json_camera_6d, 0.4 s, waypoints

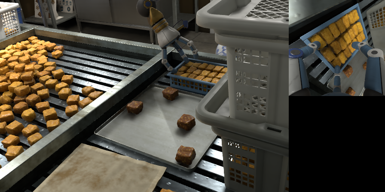R 155 -129 1190, 59 80 9, -19 24 -95, 92, tips 0 -55 146, 45 26 147, -47 29 145. Base. Camera 590, -10 -85 -51
{"arm": {"position": [0.155, -0.129, 1.190], "rotation": [0.787, -0.542, -0.294, -0.188, 0.242, -0.952], "gripper": 0.092, "thumb": [0.000, -0.055, 0.146], "index": [0.045, 0.026, 0.147], "middle": [-0.047, 0.029, 0.145]}, "base": [0.000, 0.000, 0.000]}

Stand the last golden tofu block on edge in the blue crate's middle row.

{"arm": {"position": [0.155, -0.140, 1.187], "rotation": [0.795, -0.532, -0.291, -0.185, 0.244, -0.952], "gripper": 0.084, "thumb": [0.000, -0.054, 0.147], "index": [0.042, 0.024, 0.147], "middle": [-0.042, 0.024, 0.147]}, "base": [0.000, 0.000, 0.000]}
